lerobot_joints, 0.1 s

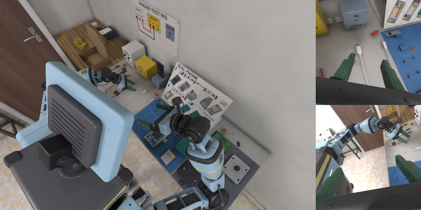R joints 89 33 -28 115 -64 76 2, 381 -59 408, -11 93 -36, 96 1 -27, 110. L joints 97 67 -82 102 -90 45 -7, 576 305 118, 51 -44 -74, -64 -77 1, 54. Torso joints 460. Base. Camera 191 -296 945, 38 37 -85, 64 -77 -5
{"right_j1.pos": 89.2, "right_j2.pos": 33.3, "right_j3.pos": -28.5, "right_j4.pos": 114.7, "right_j5.pos": -63.9, "right_j6.pos": 75.9, "right_j7.pos": 1.8, "right_grip.pos": 100, "left_j1.pos": 97.4, "left_j2.pos": 67.0, "left_j3.pos": -81.9, "left_j4.pos": 101.8, "left_j5.pos": -89.8, "left_j6.pos": 45.4, "left_j7.pos": -7.4, "left_grip.pos": 49, "t1.pos": 460.0, "forward.pos": 0.0, "left.pos": 0.0, "turn_left.pos": 0.0}

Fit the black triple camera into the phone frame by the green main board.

{"right_j1.pos": 89.6, "right_j2.pos": 33.4, "right_j3.pos": -31.7, "right_j4.pos": 116.3, "right_j5.pos": -69.9, "right_j6.pos": 78.5, "right_j7.pos": 8.5, "right_grip.pos": 100, "left_j1.pos": 97.7, "left_j2.pos": 67.1, "left_j3.pos": -81.8, "left_j4.pos": 102.0, "left_j5.pos": -89.9, "left_j6.pos": 45.6, "left_j7.pos": -7.2, "left_grip.pos": 49, "t1.pos": 458.8, "forward.pos": -0.1, "left.pos": -0.1, "turn_left.pos": 0.0}
